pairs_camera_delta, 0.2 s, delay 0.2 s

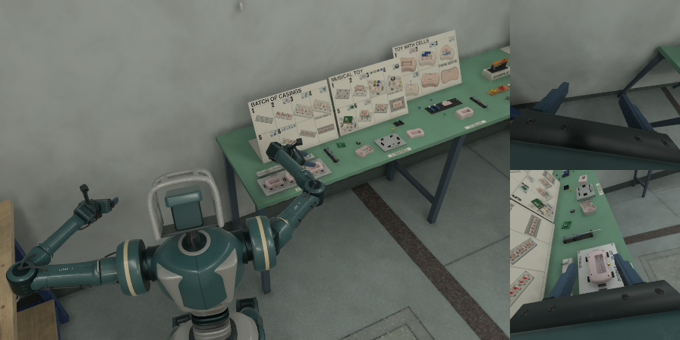R 246 -48 1987, 78 17 61, 39 62 -68, 68. L -617 127 1775, -1 -16 99, 100 -7 0, 92. Base. Camera 2242, -6 -73 -68

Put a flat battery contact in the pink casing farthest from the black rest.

R: position x=+0 y=-2 z=-2 rotation rx=-0.1 ry=-0.1 rz=+0.1 | L: position x=+0 y=+0 z=+0 | base forward=+0 left=-1 turn_left=+0.0
